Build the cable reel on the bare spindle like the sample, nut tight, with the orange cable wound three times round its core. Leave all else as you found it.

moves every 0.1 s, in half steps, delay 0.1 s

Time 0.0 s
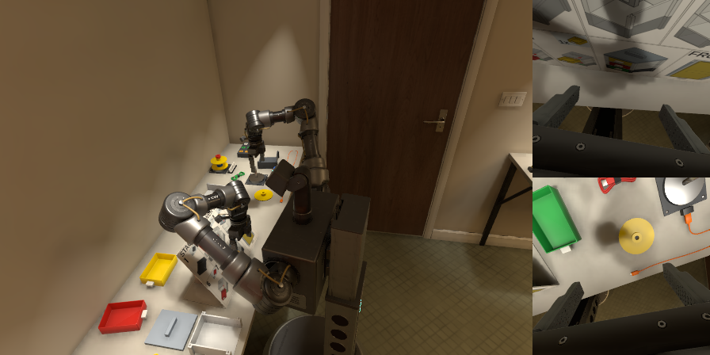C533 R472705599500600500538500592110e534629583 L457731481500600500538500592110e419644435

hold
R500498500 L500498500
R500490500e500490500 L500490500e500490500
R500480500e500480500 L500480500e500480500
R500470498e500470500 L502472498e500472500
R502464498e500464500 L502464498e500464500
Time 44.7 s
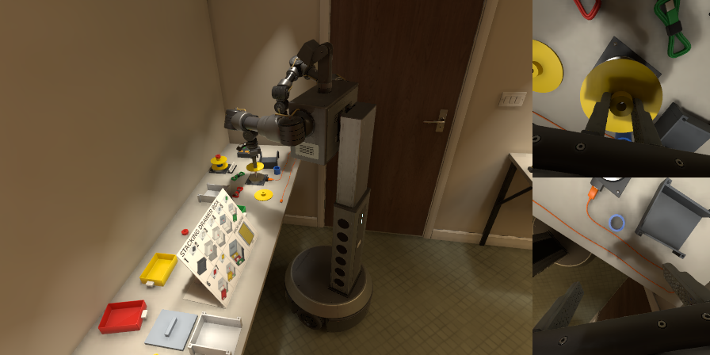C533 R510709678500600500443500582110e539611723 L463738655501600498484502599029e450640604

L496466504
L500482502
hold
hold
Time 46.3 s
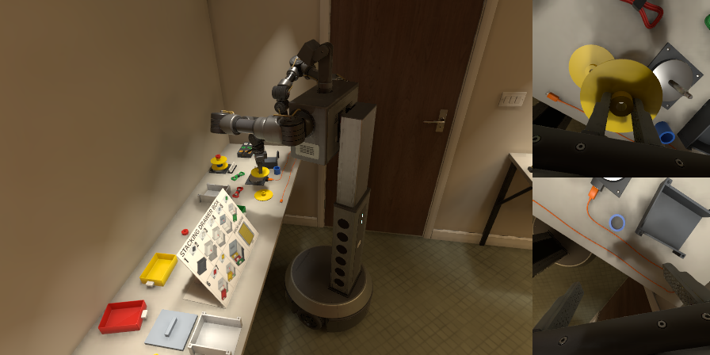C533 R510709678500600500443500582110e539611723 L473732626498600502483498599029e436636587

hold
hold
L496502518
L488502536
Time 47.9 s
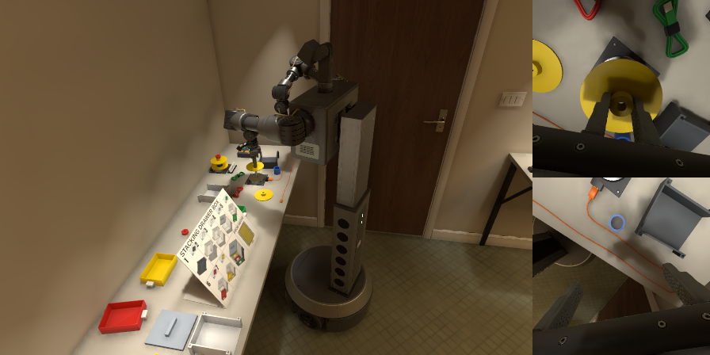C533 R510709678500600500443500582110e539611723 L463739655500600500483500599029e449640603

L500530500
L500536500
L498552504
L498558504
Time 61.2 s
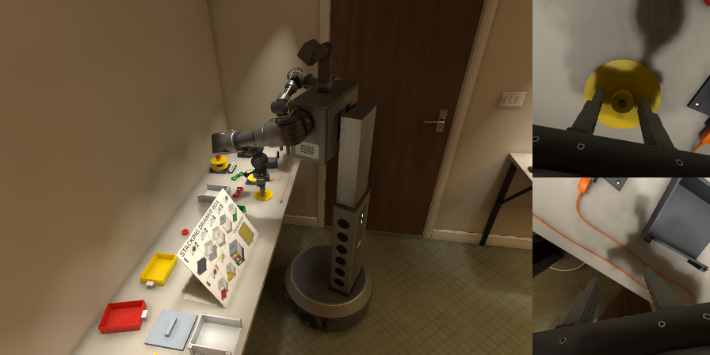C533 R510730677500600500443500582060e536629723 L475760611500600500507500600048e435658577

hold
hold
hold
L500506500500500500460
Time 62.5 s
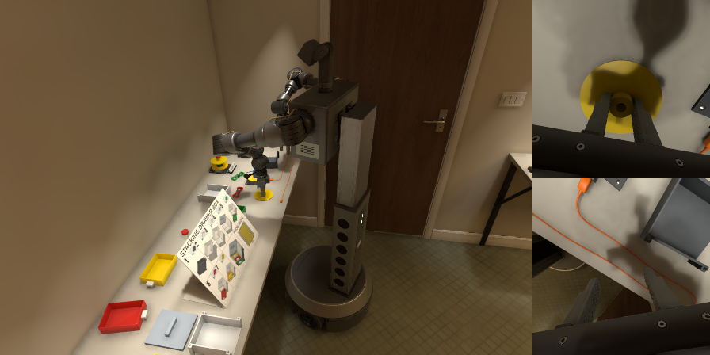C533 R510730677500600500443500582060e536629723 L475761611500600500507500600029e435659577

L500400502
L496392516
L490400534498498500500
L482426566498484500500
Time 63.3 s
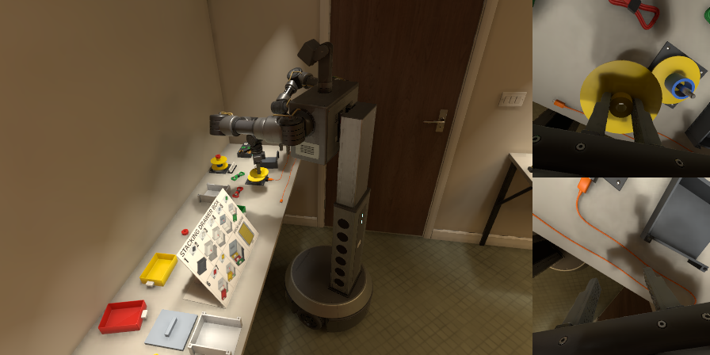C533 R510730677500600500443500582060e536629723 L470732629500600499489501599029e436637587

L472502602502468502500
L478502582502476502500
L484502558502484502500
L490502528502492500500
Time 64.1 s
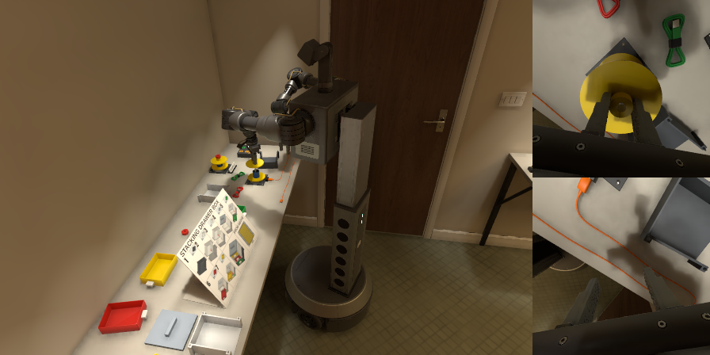C533 R510730677500600500443500582060e536629723 L463732654501600500463500593029e447638601

L500510504
L498520506500500502500
L498524504
L500524502
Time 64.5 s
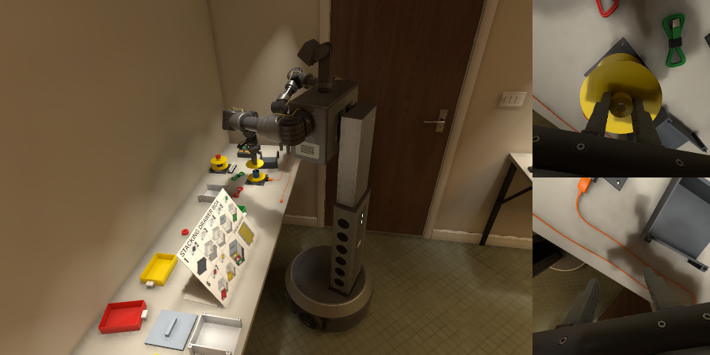C533 R510730677500600500443500582060e536629723 L463734655500600500463500593029e448640602

L500524500
L500522498
L500522498
L500524500
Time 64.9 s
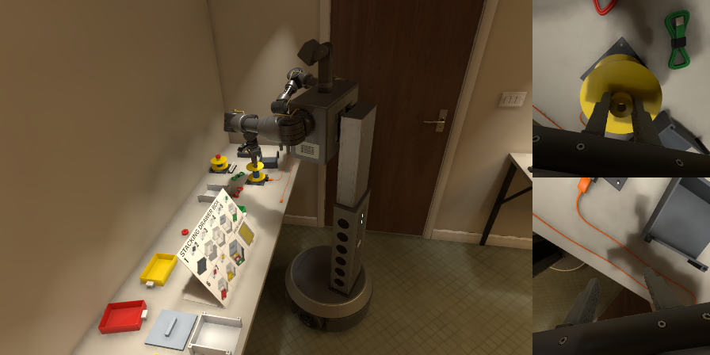C533 R510730677500600500443500582060e536629723 L463738655500600500464500593029e449643602

L500524500
L500522500
L500530500
L500538500
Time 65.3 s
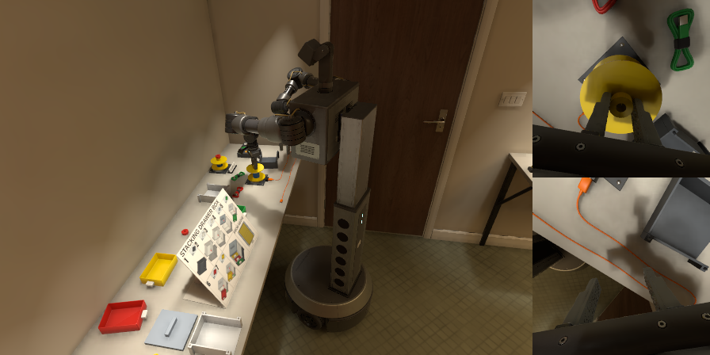C533 R511730677500600500443500582060e536629723 L463741655499600500463500593029e450645603

hold
hold
L500522500
L500502500
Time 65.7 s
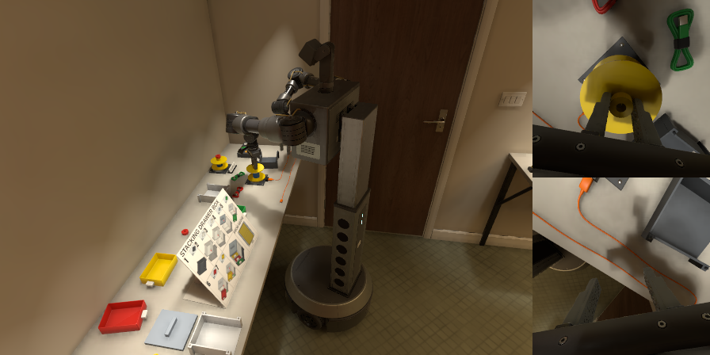C533 R511730677500600500443500582060e536629723 L463741655499600500463500593029e450645603

L500482500
L500460500
L500448500
L500454500
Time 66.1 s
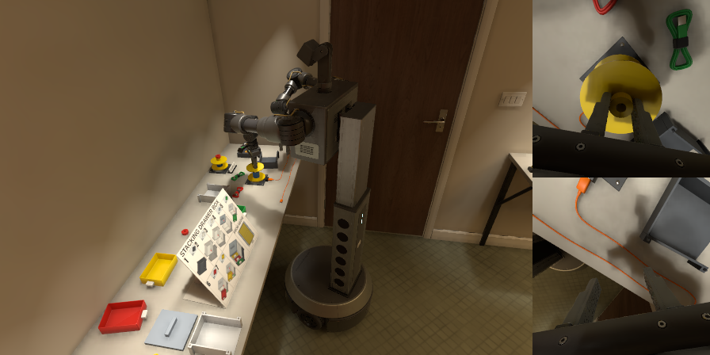C533 R510730678500600500443500582060e536629723 L463738655500600500464500593029e449642602

L500474500
hold
L498498500
L500498500
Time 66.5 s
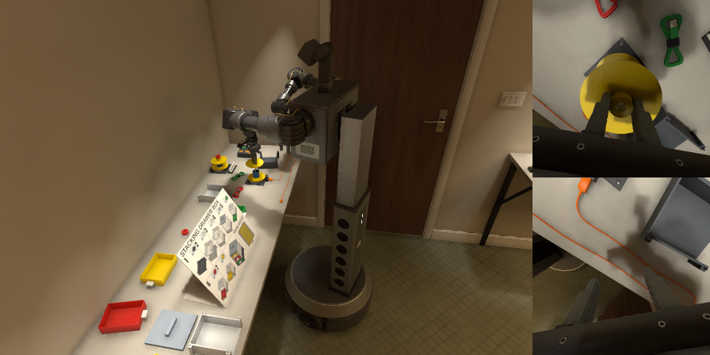C533 R510730677500600500443500582060e536629723 L463732655500600500463500593029e448638602

hold
hold
L504500478500508500500
L506500454500518500500
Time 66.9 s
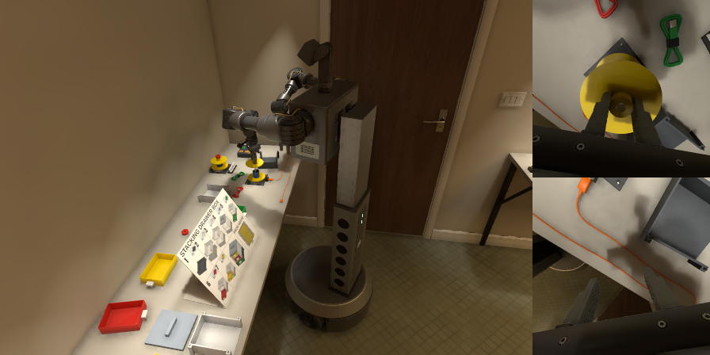C533 R510730677500600500443500582060e536629723 L463732655500600500463500593029e448638602

L508500424500530500500
L512500404500538498500
L516500392498542498500
L514500398498540500500
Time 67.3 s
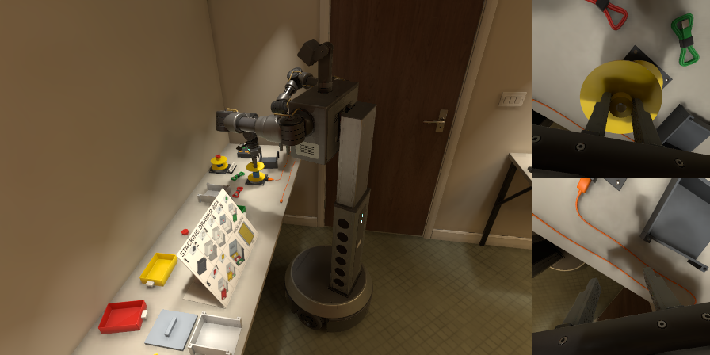C533 R510730677500600500443500582060e536629723 L464732641499600501482499598029e439637592

L512500418498534500500
L508500442498524500500
L504500470
hold
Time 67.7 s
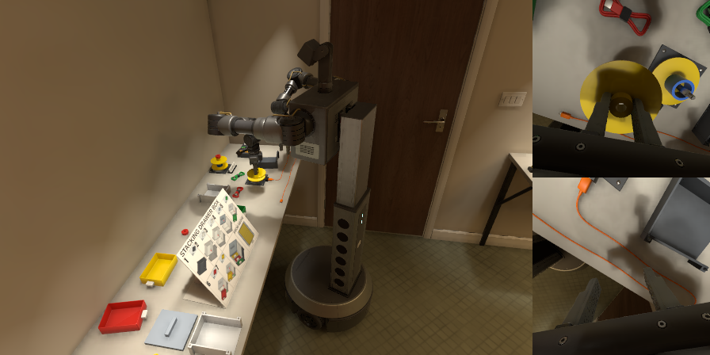C533 R510730677500600500443500582060e536629723 L467732624499600500506500600029e433636582

L500500500500500500500
hold
hold
L498500518
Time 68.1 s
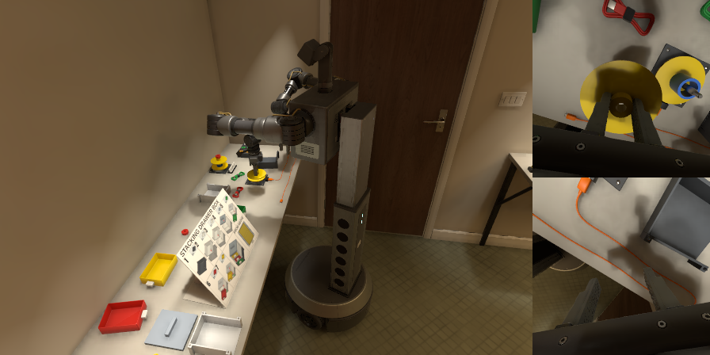C533 R510730677500600500443500582060e536629723 L467732623499600500507500600029e432636581

L496500540
L494502566
L492504584
L490504596
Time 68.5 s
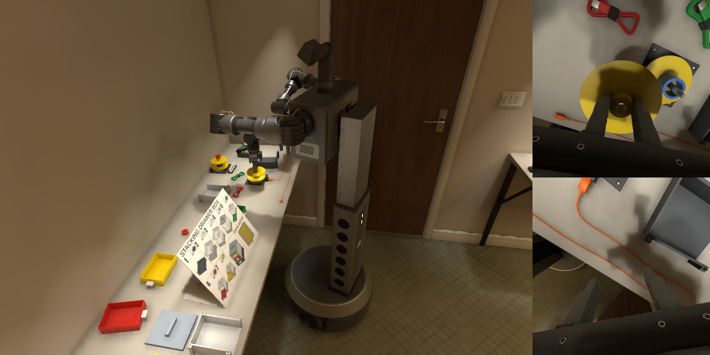C533 R510730677500600500443500582060e536629723 L466732632500600500507500600029e435636586

L490504598
L492504580502500500500
L494506560
L494510538
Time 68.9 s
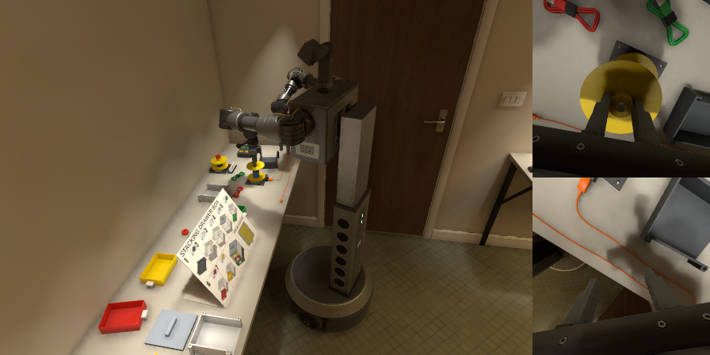C533 R510730677500600500443500582060e536629723 L464733650500600500507500600029e445637599

L496516522
L500522508
L500524502
L500526498
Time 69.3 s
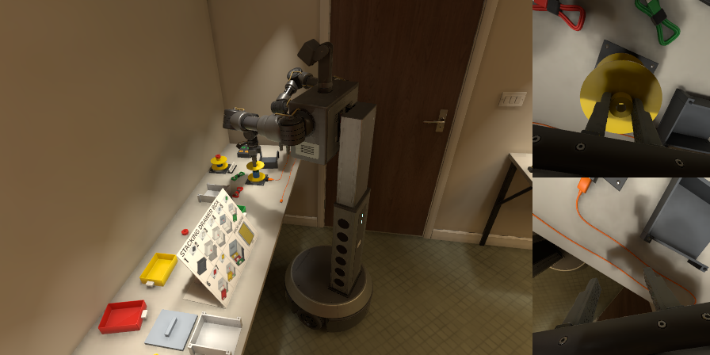C533 R510730677500600500443500582060e536629723 L464737655500600500507500600029e449639603

L500526498
L500526500
L500524500
L500524500
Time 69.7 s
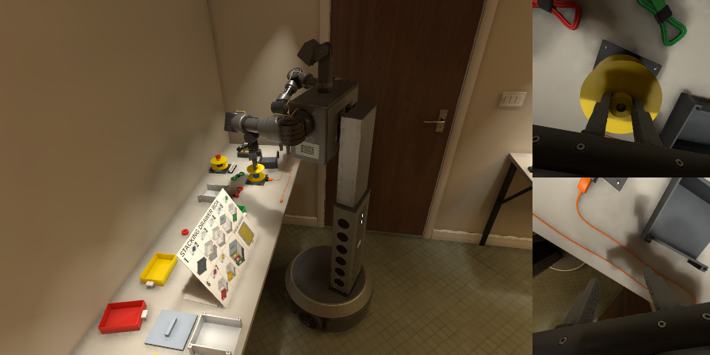C533 R510730677500600500443500582060e536629723 L463742654500600500507500600029e450643603

L502522500
hold
L502504500
hold
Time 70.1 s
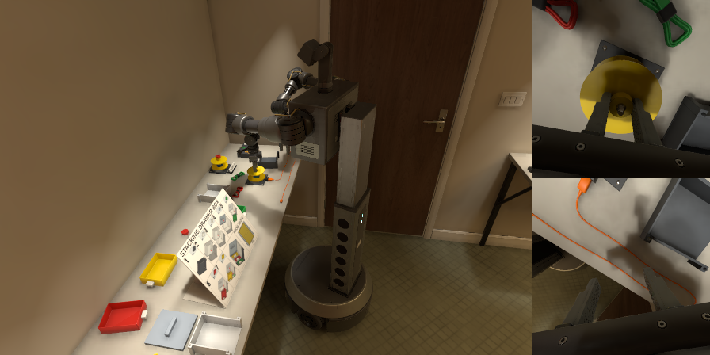C533 R510730677500600500443500582060e536629723 L463746654500600500507500600029e451645603

hold
L502502500500500500519
hold
hold
hold
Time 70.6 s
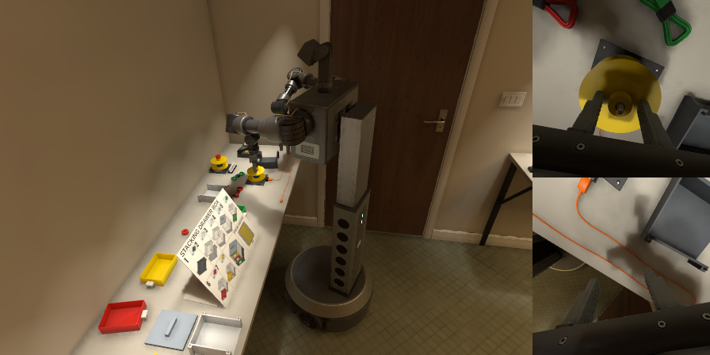C533 R510730677500600500443500582060e536629723 L464746655500600500507500600048e451645604

L500492498
L500470498
L492446490500500500504
L480430476
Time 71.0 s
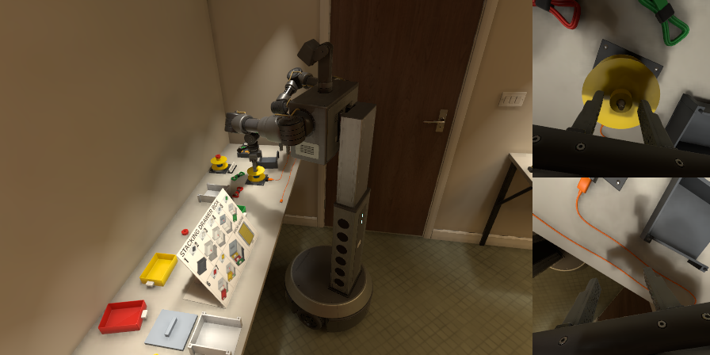C533 R510730677500600500443500582060e536629723 L464742654500600500507500600048e450644603

L466438454500482500500
L452462434500454498500
L440486418500434498500
L434498412500430498500
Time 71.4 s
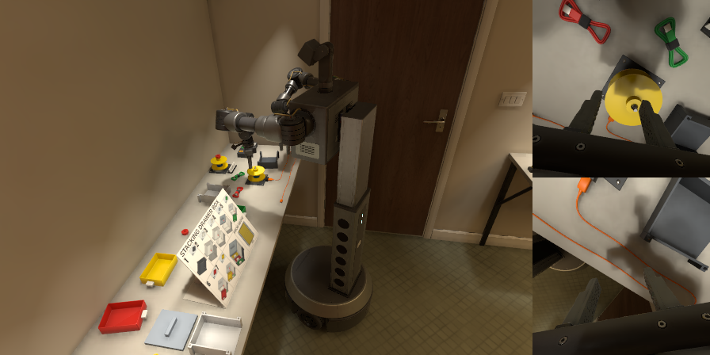C533 R510730677500600500443500582060e536629723 L456731644500600500487500599052e441636594

L430502408500432500500
L432504406498438500500
L432502406498438500500
L432502408500440500500
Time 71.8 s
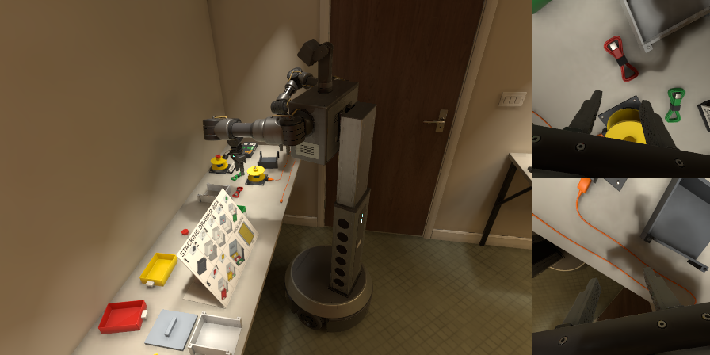C533 R510730677500600500443500582060e536629723 L442732625500600500443500582052e429638574

L432504408500438500500
L432504408500438500500
L432504406500438500500e484498406
L432502408500440500500e488492412
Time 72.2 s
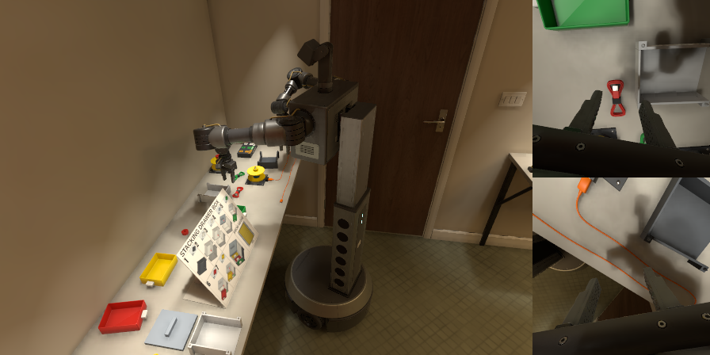C533 R510730677500600500443500582060e536629723 L427732606500600500413500549052e423639554

L432502408498440500500e494498412
L434504408500440500500e498506414
L432502408500440500500e502500418
L430504406500438500500
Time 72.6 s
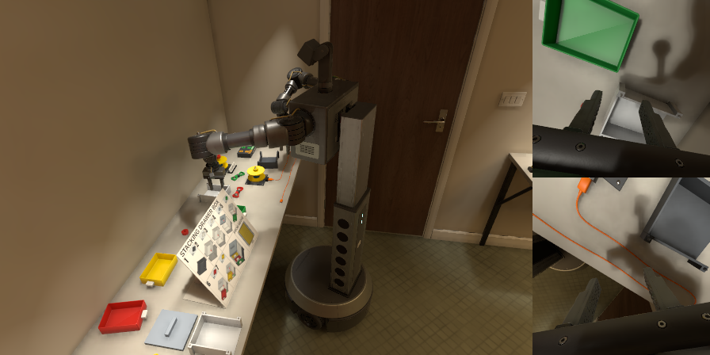C533 R510730677500600500443500582060e536629723 L413733588500600500400500508052e421638535

L430502408500438500500
L432502408500438500500
L434502410500438502500
L432506408498436502500
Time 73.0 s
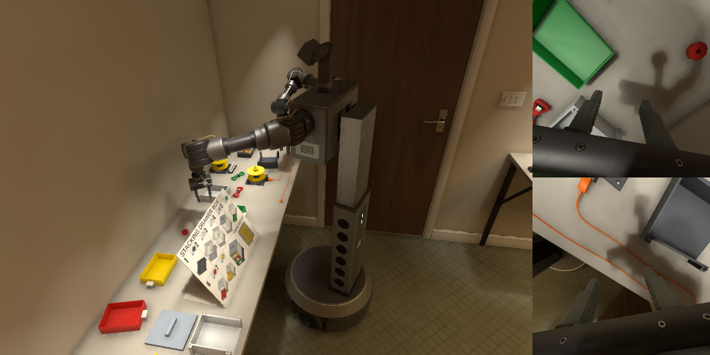C533 R510730677500600500443500582060e536629723 L399733569501600501407501464052e422639521

L434510410498434500500
L434514412500430500500
L436524414500432500500
L440534418500444500500
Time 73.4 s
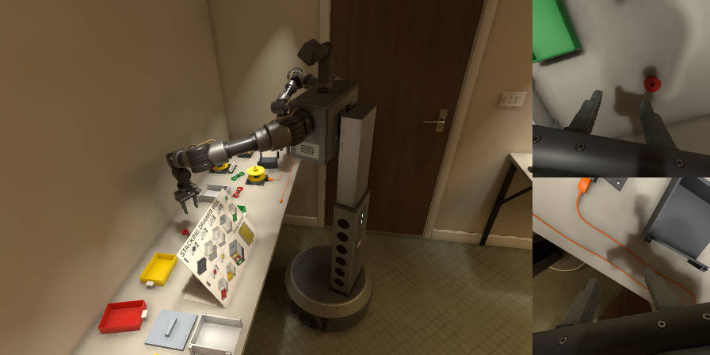C533 R510730677500600500443500582060e536629723 L385736550501600500434501425052e424640513

L450538432500458502500
L464536454498468502500
L480528474498480502500
L492512492500490502500
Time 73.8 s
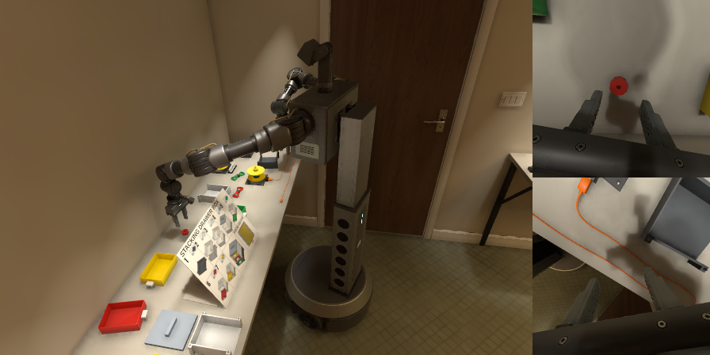C533 R510730677500600500443500582060e536629723 L375743538501600500459500409052e425646514

hold
L502498500500500500500
hold
hold
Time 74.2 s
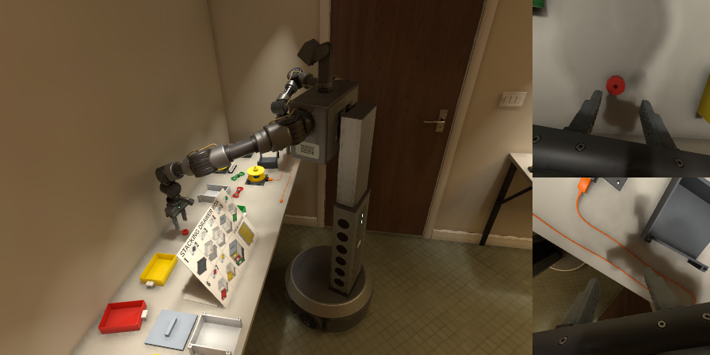C533 R510730677500600500443500582060e536629723 L375744537500600500461500408052e425647515

L500514506
L500528510
L502544514
L500552512
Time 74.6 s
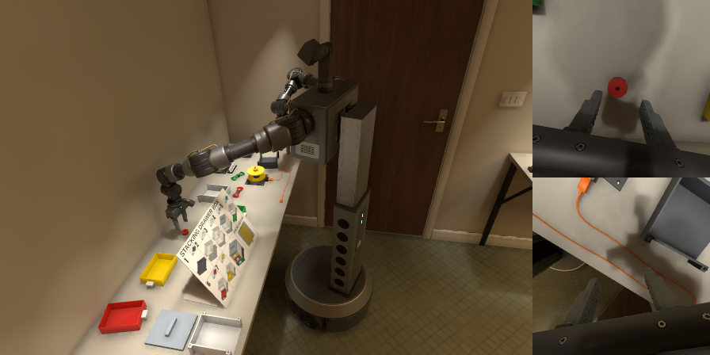C533 R510730677500600500443500582060e536629723 L375748538500600500461500408052e425649517

L500554510
L500550506
L500540502
L500530500
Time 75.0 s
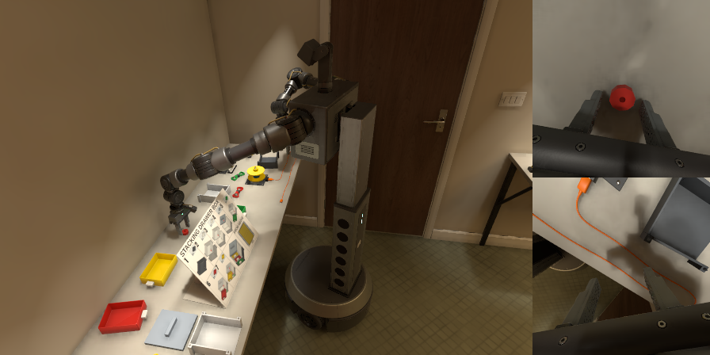C533 R510730677500600500443500582060e536629723 L375759540500600500461500408052e425656525

L500516500
L500506500
hold
hold
hold
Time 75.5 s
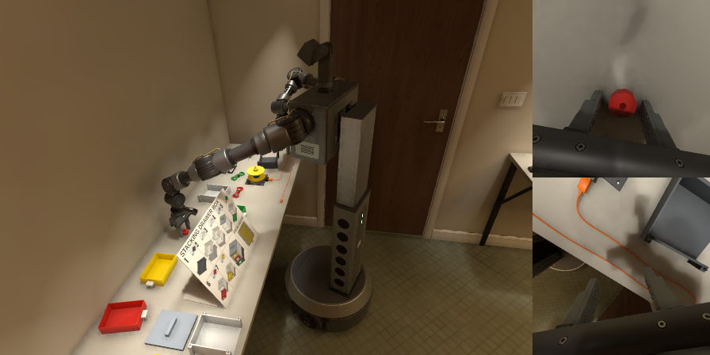C533 R510730677500600500443500582060e536629723 L375762540500600500461500408052e426660528

L502500500500500500460
L502500500500500500460
L500500500500500500460
L500498500500500500460
L500498500500500500490
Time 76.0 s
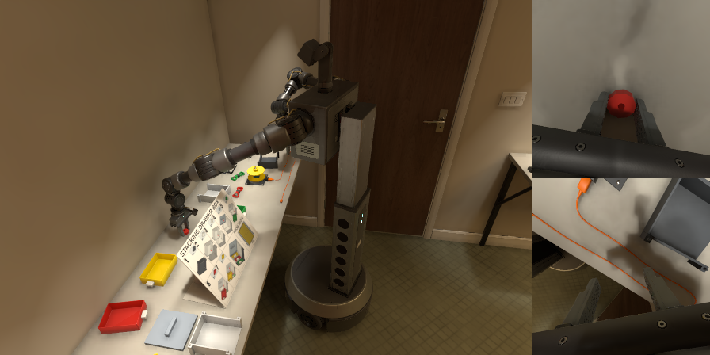C533 R510730677500600500443500582060e536629723 L375762540500600500461500408035e426660528

L500500500500500500490
L500488500500500500490
L500468500
L500438500
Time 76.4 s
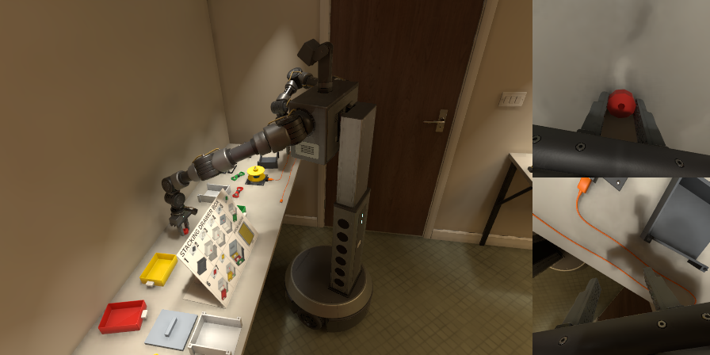C533 R510730677500600500443500582060e536629723 L375760540500600500461500408034e426659527

L500412500
L508398504
L518396514
L538412530500490500500e502444452
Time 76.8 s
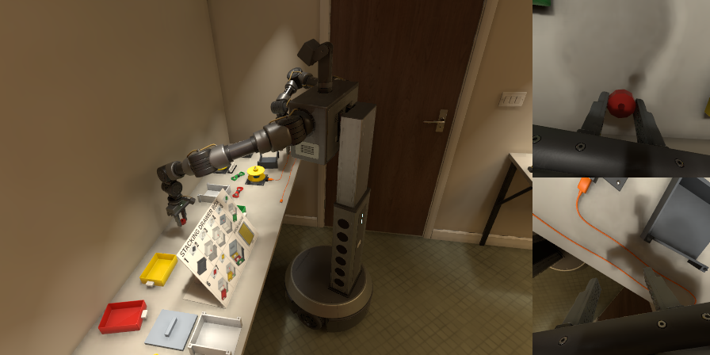C533 R510730677500600500443500582060e536629723 L376743541500600500461500408034e425648517

L562438550500472498500
L580466562500460498500
L588484570500456498500e502496492
L590496570500456498500e496496508
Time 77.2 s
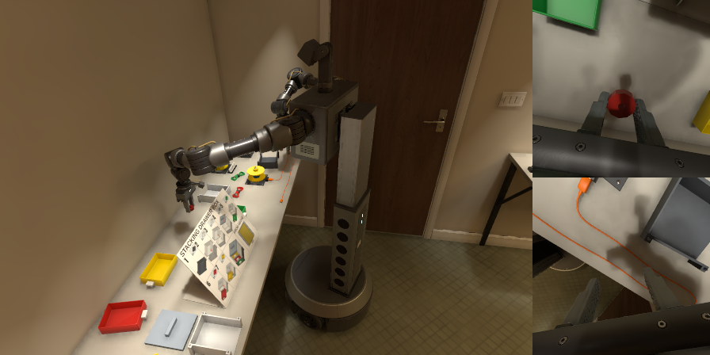C533 R510730677500600500443500582060e536629723 L389731551499600500480500402034e425640509

L590500574500458498500e494490518
L590502572500460498500e490498532
L590502574500462500500e488492542
L588502576500462500500e488496550
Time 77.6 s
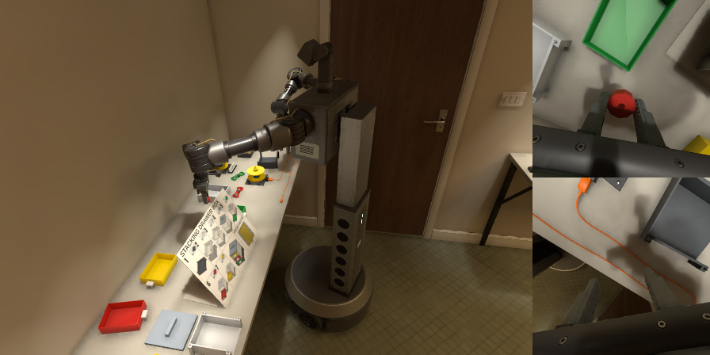C533 R510730677500600500443500582060e536629723 L407731565500600500509500400034e424639511

L584500578502462498500e486492564
L580502582500462498500e486490576
L576500586500462498500e488496588
L570498590500464500500e492492596
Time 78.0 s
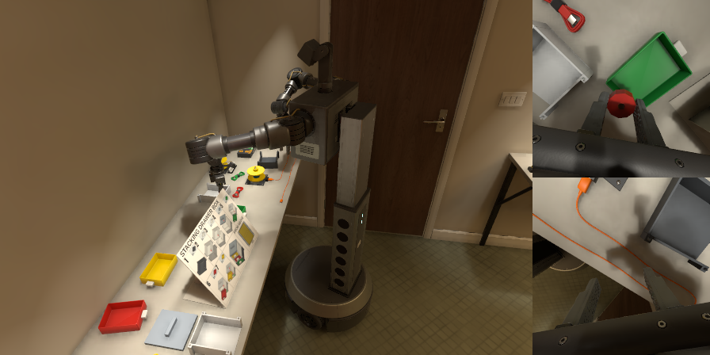C533 R510730677500600500443500582060e536629723 L424731582500600500535500406034e422638524

L568500590500464500500e498494600
L564500594500464500500
L562502596500460498500e512506608
L558502598500456500500e518496612
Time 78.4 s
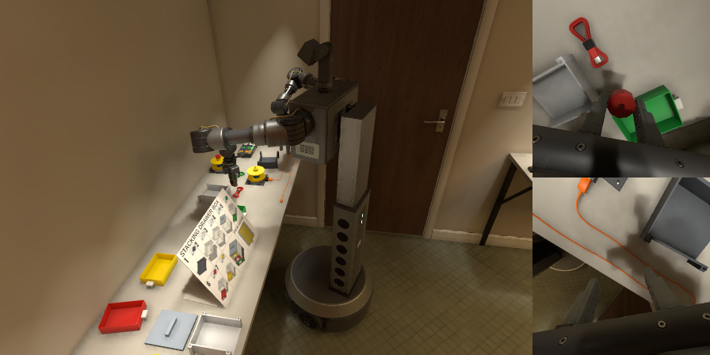C533 R510730677500600500443500582060e536629723 L438731600500600500558500418034e421637545

L556500598500454500500e524496608
L554498602502454500500e532502608
L550500600502456500500e538494606
L548500604502456500500e544496602
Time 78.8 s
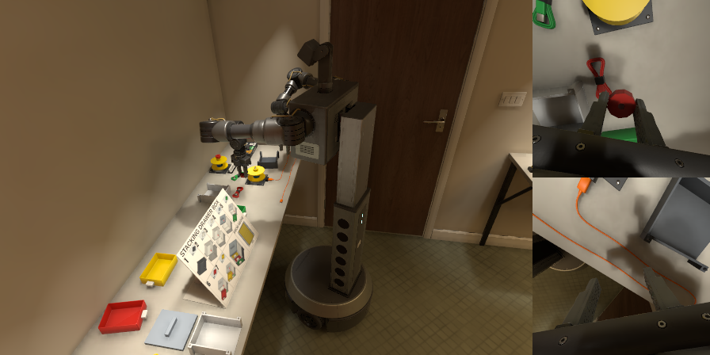C533 R510730677500600500443500582060e536629723 L450732621500600500581500441034e427637568

L544500604500456500500e552508602
L544500604500458500500e556512594
L538500600500462500500
L532500586502468500500
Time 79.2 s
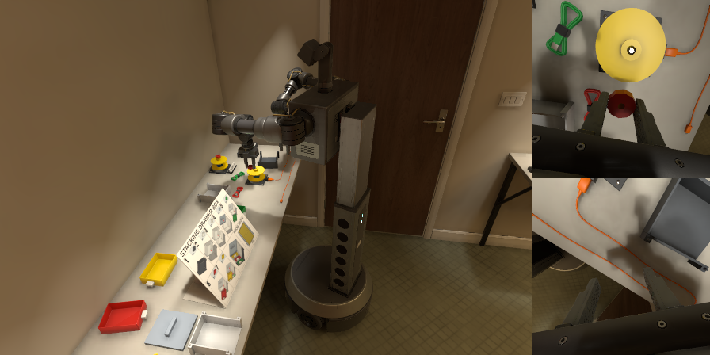C533 R510730677500600500443500582060e536629723 L459732642500600500595500468034e437638588

L524500564502476500500
L516500538502486500500
L506500516
L500500504500498500500
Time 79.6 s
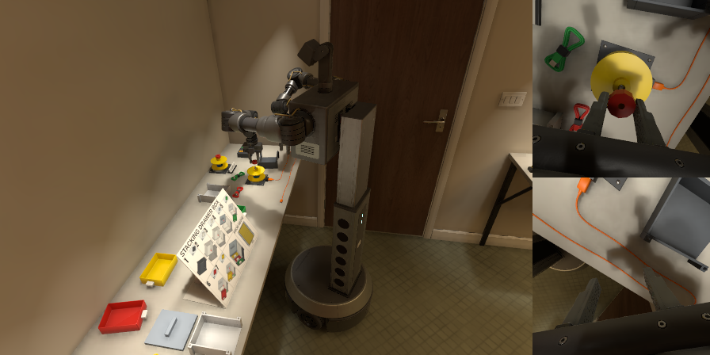C533 R510730677500600500443500582060e536629723 L464732654500600500598500482034e446640600

hold
hold
L500508500
L502518500500500502500
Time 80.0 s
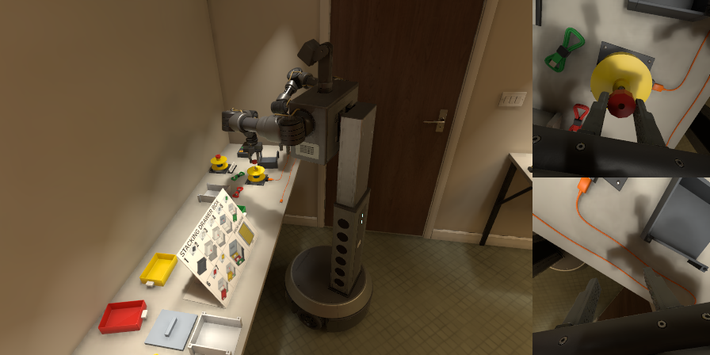C533 R510730677500600500443500582060e536629723 L463732654501600500598499483034e447640601

L502524498
L500522500
L500520500
L500518500
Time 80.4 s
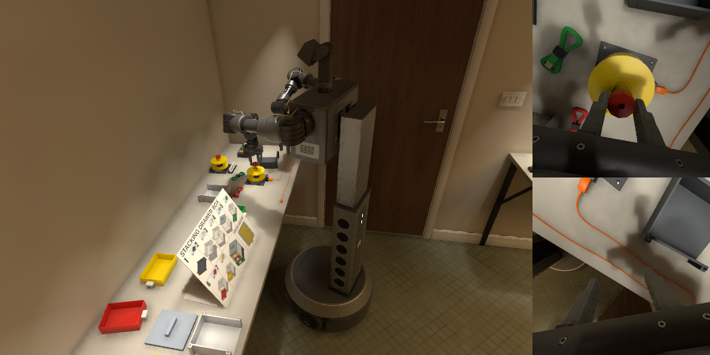C533 R510730677500600500443500582060e536629723 L464736654500600500599500483034e448643601

L500518500
L500516500
L502510500
hold
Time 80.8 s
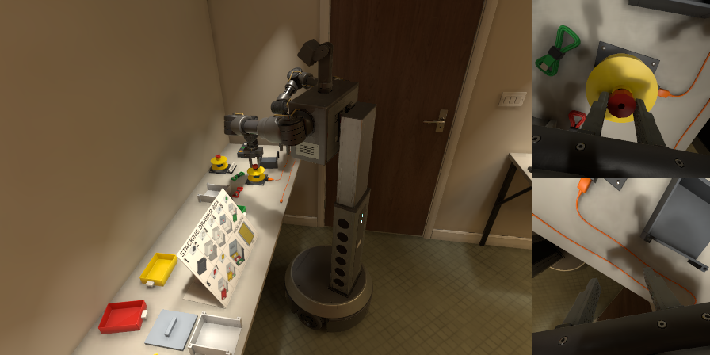C533 R510730677500600500443500582060e536629723 L463740654500600500598500483034e449645601

hold
L502504500500544500500
L502504500500586500500e504476510
L502504500500610500500
L502504500500612500500
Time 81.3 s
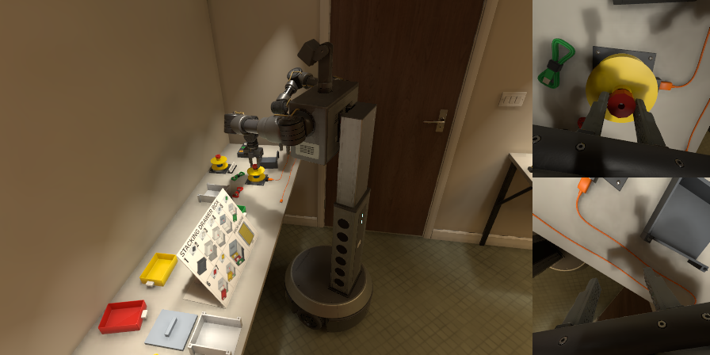C533 R510730677500600500443500582060e536629723 L463740654500600500590500456034e449643602

L502504500500610500500
L502504498500612500500
L504504498500612500500e510470514
L504504498500614500500e508478510
